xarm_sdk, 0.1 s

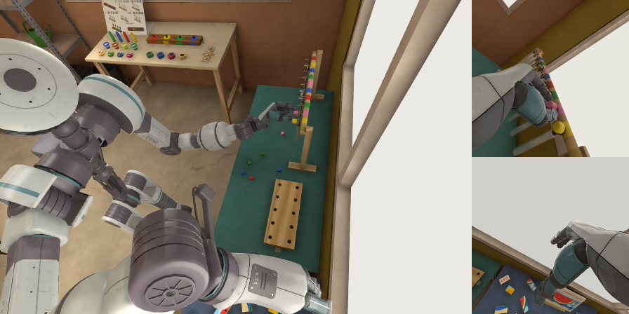R 710 -264 745, 0 0 -100, 100 0 0, 119, tips 21 -14 152, 30 130 154, 6 130 155. L 659 526 329, 100 2 -1, 2 -100 0, 8, tips 21 -38 153, 23 -79 154, 9 -55 79. Base. Camera 717 -313 1253, -24 50 -83, 96 26 -13
right.set_servo_cartesian([709.9, -263.9, 745.0, 179.8, 0.0, 90.1])
right.set_gripper_position(850)
right.move_thumb(21.3, -13.6, 151.9)
right.move_index(30.0, 129.6, 153.6)
right.move_middle(5.7, 130.3, 154.5)
left.set_servo_cartesian([659.3, 525.9, 328.6, -175.2, -89.6, -3.5])
left.set_gripper_position(59)
left.move_thumb(21.2, -38.4, 152.9)
left.move_index(23.5, -78.6, 154.3)
left.move_middle(8.8, -55.4, 79.4)
base.move(0.0, 0.0, 0.0)

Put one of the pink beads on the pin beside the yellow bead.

right.set_servo_cartesian([710.0, -264.0, 744.8, 179.8, 0.0, 90.1])
right.move_thumb(21.2, -13.5, 151.9)
left.set_servo_cartesian([658.8, 526.6, 328.5, -174.8, -89.6, -3.9])
left.set_gripper_position(92)
left.move_thumb(21.1, -34.3, 152.9)
left.move_index(22.5, -82.7, 154.3)
left.move_middle(8.8, -55.0, 79.5)
base.move(-0.2, 0.0, 0.0)
